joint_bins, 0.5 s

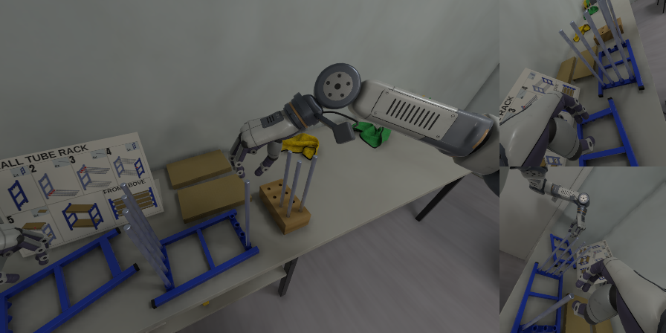R joints 93 40 -78 106 121 -58 -36, 455 -2 338, 1 23 -97, -13 96 23, 22, tips 14 28 124, 24 65 125, 7 66 125, -10 41 66, -22 39 59. L joints -46 52 66 125 95 -83 -31, 308 455 206, 0 0 -100, -83 56 0, 30, tips 16 -24 124, 24 -70 126, 6 -70 125, -10 -40 66, -21 -39 60. Torso joints 664. Base. Camera 133 0 633, 75 0 -66, 0 -100 0

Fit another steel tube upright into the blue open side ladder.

130 151 127 104 118 125 135 59 128 128 128 128 128 128 128 128 128 128 128 128 128 128 128 128 128 128 128 128 128 127 81 128 128 128 128 128 128 128 128 128 128 128 128 128 128 128 128 128 128 128
